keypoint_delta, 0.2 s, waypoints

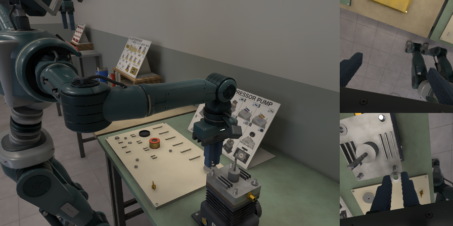R 116 382 550, -1 100 1, -85 0 -52, 17. L -516 93 1309, 0 100 0, 60 0 -80, 110. Base. Camera 605, 0 40 92, 100 0 0

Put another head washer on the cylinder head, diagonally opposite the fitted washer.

R500512499498500496506500501 L500500500 B500500500
